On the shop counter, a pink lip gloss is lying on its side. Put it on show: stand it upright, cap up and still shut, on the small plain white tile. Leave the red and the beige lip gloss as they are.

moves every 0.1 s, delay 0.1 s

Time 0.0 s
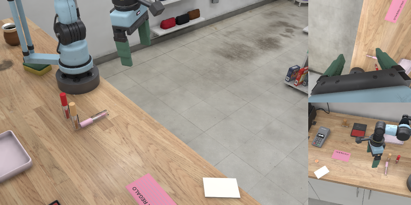C539 R489600430514599504458510410094

hold
R497502501500498500500
R493506502499495500500
R489510502499487499500
R486513502498477499500
R485515503497468498500
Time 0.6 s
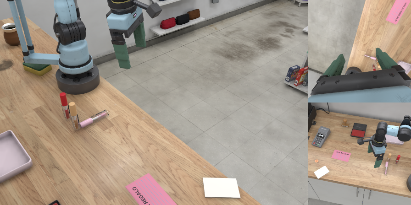C539 R486603431514599505469509405094

R485516504496462498500
R486515503496459497500
R487515503496458497500
R488515503496457496500
R489514503496458496500
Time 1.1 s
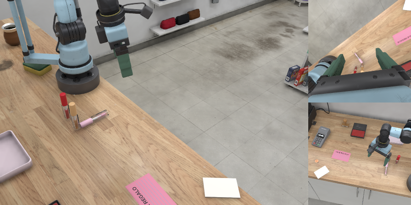C539 R479611432515599508536502407094

R489514502496457496500
R489514502495457495460
R490513502495458495460
R490513503495458494460
R491514503495458494500
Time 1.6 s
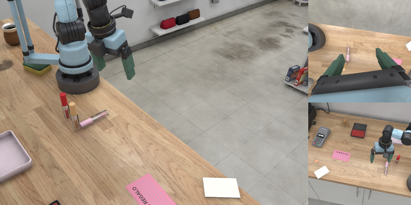C539 R473618433516598512589491455089

R490514502495458494463
R490514502495457494500
R491513502495458493500
R491514503494458492500
R491514502494459492500
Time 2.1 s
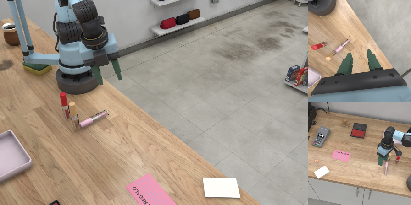C539 R469625435518597516594478527044

R491514502494459492500
R491514502494459492500
R491515502493459492500
R491516502493458491500
R492516502493458490500
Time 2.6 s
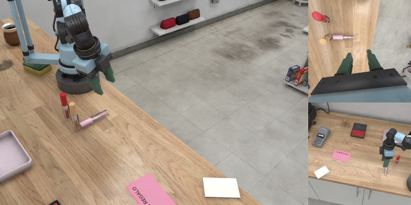C539 R464633436520596519548474584044

R492516502493460490500
R491516503492460490500
R491517503491460490500
R491520503491460490500
R491522502491460489500
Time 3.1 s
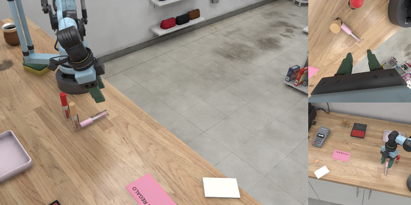C539 R460641437523595521478484596044

R491524503492465490500
R492526503493472492500
R494524503496483495500
R497518502498493498500
R499511501
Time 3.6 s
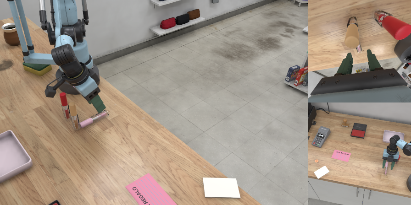C539 R456653438526594523435500576044

R500506500
R500503500
hold
hold
R500501500
R501505501500499500500
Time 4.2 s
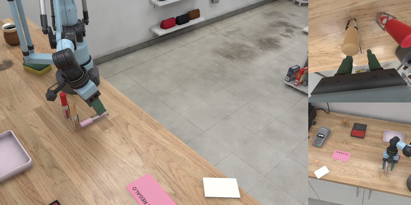C539 R456656439526594522435500576044

R501510501
R502516502
R502519502
R502516502
R502511501
